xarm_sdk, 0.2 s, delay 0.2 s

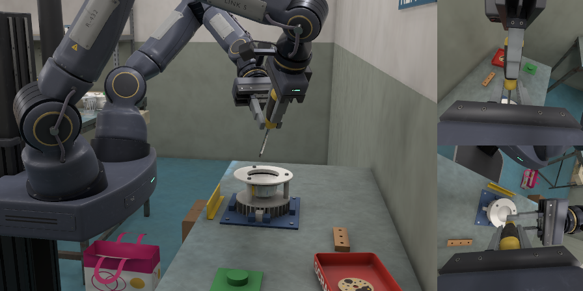R 483 -58 253, -25 52 -82, -32 75 57, 29. L 473 -34 224, 33 -75 -58, -92 -40 0, 26. Base. Camera 543 -1013 415, -17 95 -24, 98 18 0
right.set_servo_cartesian([483.3, -58.1, 252.7, 144.9, -1.0, -155.9])
right.set_gripper_position(222)
left.set_servo_cartesian([473.5, -33.8, 223.8, 179.9, -54.9, -66.4])
left.set_gripper_position(203)
base.move(0.0, 0.0, 0.0)

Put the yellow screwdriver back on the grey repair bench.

right.set_servo_cartesian([483.6, -58.3, 253.0, 144.9, -1.0, -156.0])
right.set_gripper_position(431)
left.set_servo_cartesian([473.8, -33.7, 223.9, 180.0, -54.8, -66.8])
left.set_gripper_position(0)
